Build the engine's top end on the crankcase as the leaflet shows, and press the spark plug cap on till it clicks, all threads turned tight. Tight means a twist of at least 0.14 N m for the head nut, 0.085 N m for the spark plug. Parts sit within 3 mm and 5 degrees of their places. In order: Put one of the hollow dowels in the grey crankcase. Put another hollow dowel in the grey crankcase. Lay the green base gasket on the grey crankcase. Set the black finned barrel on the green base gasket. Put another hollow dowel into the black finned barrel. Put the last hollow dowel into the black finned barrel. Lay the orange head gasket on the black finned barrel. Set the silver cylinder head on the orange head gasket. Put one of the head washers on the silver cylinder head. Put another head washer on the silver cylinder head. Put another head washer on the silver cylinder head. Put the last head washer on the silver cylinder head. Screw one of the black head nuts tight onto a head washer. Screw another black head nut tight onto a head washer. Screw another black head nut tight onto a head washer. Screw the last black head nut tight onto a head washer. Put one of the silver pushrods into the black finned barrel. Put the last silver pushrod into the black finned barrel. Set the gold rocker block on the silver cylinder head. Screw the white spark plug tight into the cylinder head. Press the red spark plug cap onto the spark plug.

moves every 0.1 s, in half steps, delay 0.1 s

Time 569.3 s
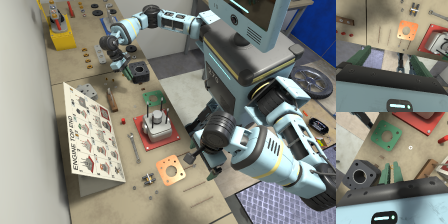C554 R462705448544588483464500407010e484651518 L537665315500600500460500592110e606629286

R549442392e476480437
R551444393e478478429
R553446393e481478423
R549442392e485472416
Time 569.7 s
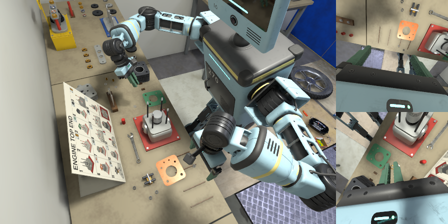C554 R474691422544588483464500407010e478646500 L537665315500600500460500592110e606629286

R548448396e490474415
R544450402e494474414
R538456419e499476426
R530466437e502480441
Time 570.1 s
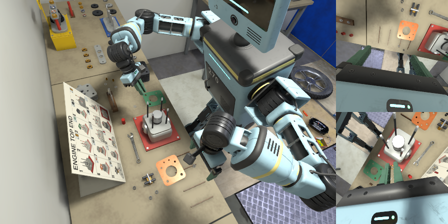C554 R484680400544588483464500407010e477640482 L537666315500600500460500592110e606629286

R520480460
R511496478
R502508490
R501516496
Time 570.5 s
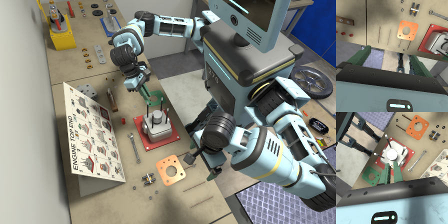C554 R487677392544588483464500407010e478639476 L537665315500600500460500592110e606629286

R500514500
R500506500
hold
hold
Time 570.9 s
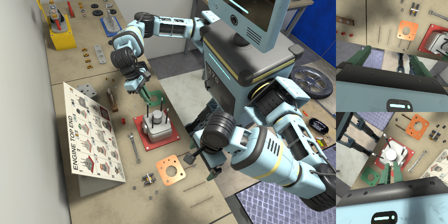C554 R487679392544588482464500407010e478640476 L537665315500600500460500592110e606629286

hold
R501502502
R503504503
R503508503
R501510502
R500510502
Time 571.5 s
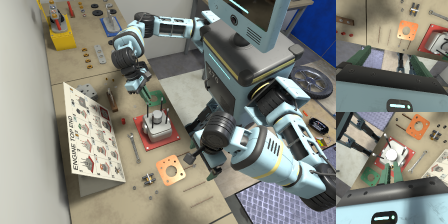C554 R488680392544588482464500407010e477641477 L537665315500600500460500592110e606629286

R500510500
R500512500
R500512500
R500508500
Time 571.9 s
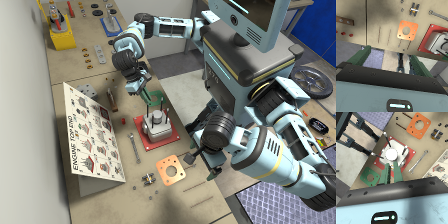C554 R488682392544588482464499407010e477642477 L537665315500600500460500592110e606629286

R500496500
hold
hold
hold
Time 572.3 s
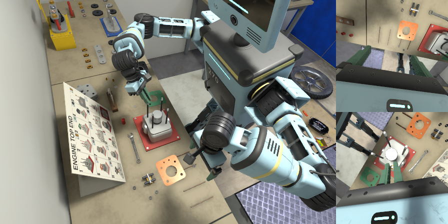C554 R488682392544588482464499407010e477641477 L537665315500600500460500592110e606629286

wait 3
R500502502
R498502501
R498504500
hold
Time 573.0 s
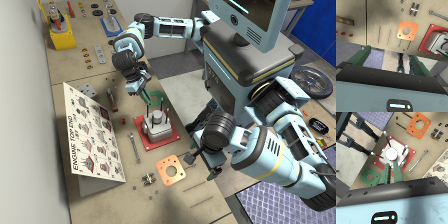C554 R488683392544588482464499407010e477642477 L537665315500600500460500592110e606629286

R500502498
R500502498
R502502499
R502502499
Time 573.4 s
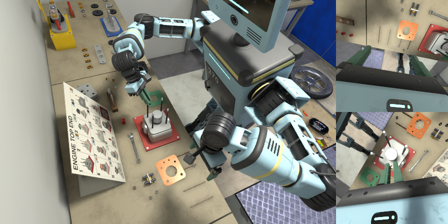C554 R488683392544588483464500407010e477642477 L537665315500600500460500592110e606629286

R502502500
hold
R501502502
R500502502
R500502500
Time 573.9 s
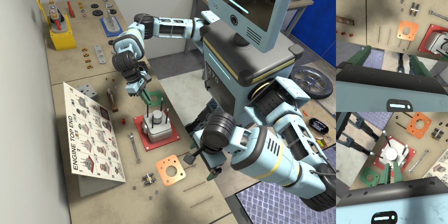C554 R488684392544588482464499407010e477642477 L537665315500600500460500592110e606629286

hold
hold
R500510500
R500524500
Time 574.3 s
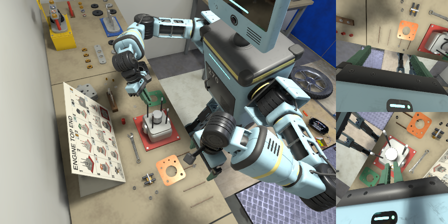C554 R488684392544588482464500407010e477643477 L537665315500600500460500592110e606629286

R500544500
R498558500
R498568500
R500570500500500500500
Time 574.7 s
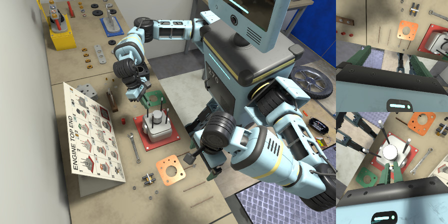C554 R488696392544588483464500407010e477649478 L537665315500600500460500592110e606629286

R500570500
R498564500
R498550500
R500532500
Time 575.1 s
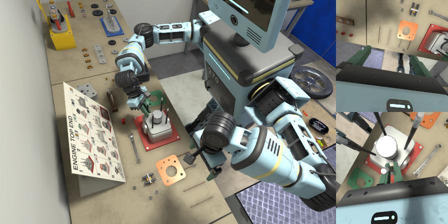C554 R488709392544588483464500407010e478656477 L537665315500600500460500592110e606629286

R500514500
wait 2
R500500500
hold
R500502498
R500506498
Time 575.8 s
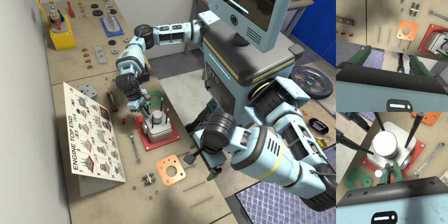C554 R488711392544588483464500407010e478657477 L537665315500600500460500592110e606629286

R498510500
R498512500
R499512498
hold
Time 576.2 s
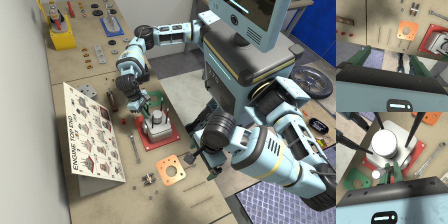C554 R488712392544588483464500407010e478658477 L538665316500600500460500592110e606629286

R498500500
hold
hold
hold
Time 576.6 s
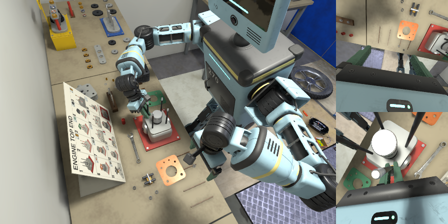C554 R488712392544588483464500407010e478658477 L537665315500600500460500592110e606629286

hold
hold
R500500498500500500510
hold
hold
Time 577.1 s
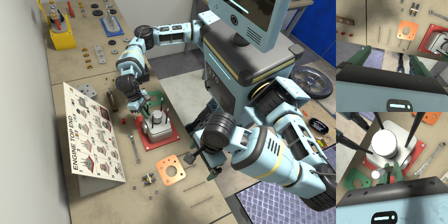C554 R488713392544588483464500407020e478658477 L537665315500600500460500592110e606629286

R500500500
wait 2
R500484500
R500464500
R500444500
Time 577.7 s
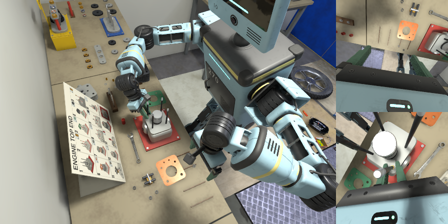C554 R488709392544588483464500407020e478656477 L537665315500600500460500592110e606629286

R501432502
R500422500
R500422500
R502422500
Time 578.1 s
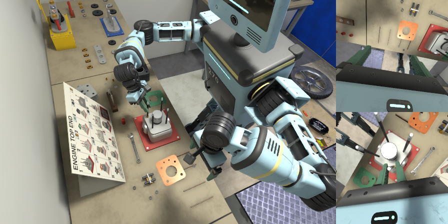C554 R488693392544588483464500407020e477649477 L537665315500600500460500592110e606629286

R502424500
R497438503500508500500e501464506
R492460508500522500510e499472520
R475492529500544500500e499492562
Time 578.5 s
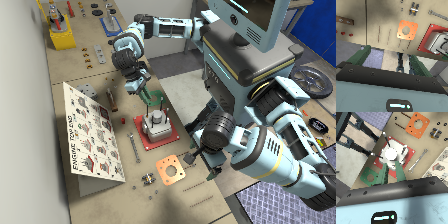C554 R487680393542588479457500410026e477641479 L538665315500600500460500592110e606629286

R456520553500562498500e501508597
R436542577500574498500e511516624
R426552591500580500500
R423554599500580500500
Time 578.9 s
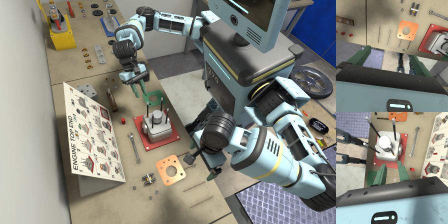C554 R475687408526588461417500444030e479644504 L537665315500600500460500592110e606629286

R425560599500576498500
R422560601500574500500
R420560602500574500500
R419560604500574500500e544508574
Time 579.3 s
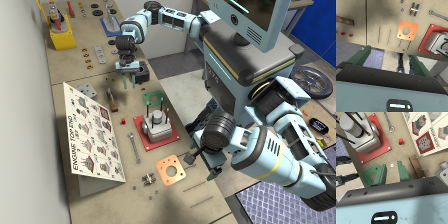C554 R458700430502588452400500496030e489649526 L537665315500600500460500592110e606629286

R421560604502572500500
R424560603502572500500
R423562605500576500500
R426562601500576500500
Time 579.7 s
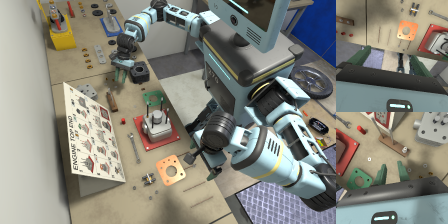C554 R442713452477588459413500549030e497651538 L537665315500600500460500592110e606629286

R431558597500574500500
R443548581500566500500
R458540564502558500500
R474530539502546500500e494502492
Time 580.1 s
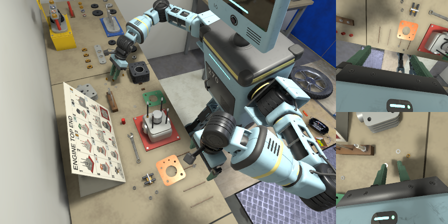C554 R429724470460588475447500585030e499654540 L537665315500600500460500592110e606629286

R485524519500532500500
R492522506500516500500
R499526504
hold
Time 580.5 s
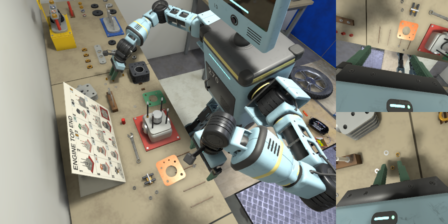C554 R427729473457588481460500592030e498655539 L537666315500600500460500592110e606629286

R500504500
R500500498500500500500
hold
hold
hold
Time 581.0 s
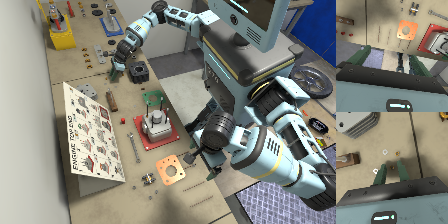C554 R428730473457588481460500592030e498655538 L537665315500600500460500592110e606629286

R500502498
R503504497
R505508497
R503510497
R500512498
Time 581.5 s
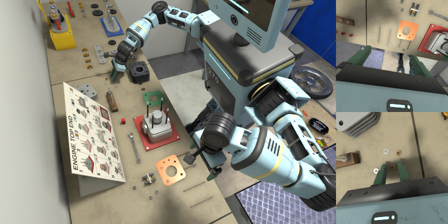C554 R428731472457588481460500592030e498655538 L537665315500600500460500592110e606629286

R500512500
R500512500
R500512500
R500512500
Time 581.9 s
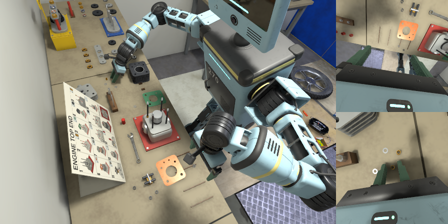C554 R428734472457588481460500592030e497656537 L537665315500600500460500592110e606629286

R500510500
R500512500500502500500
R500500500500500500500
hold
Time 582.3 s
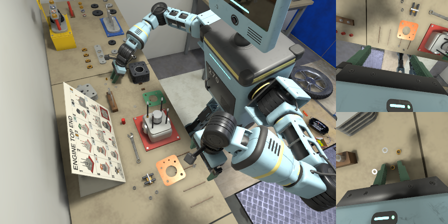C554 R428734472456588481460500592030e497657537 L538665315500600500460500592110e606629286

hold
hold
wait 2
R500496502
R500494502
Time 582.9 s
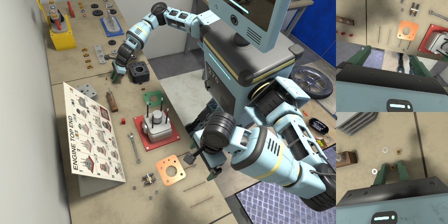C554 R428734472457588481460500592030e497657537 L537665315500600500460500592110e606629286

hold
hold
hold
R500500500500502500470
hold
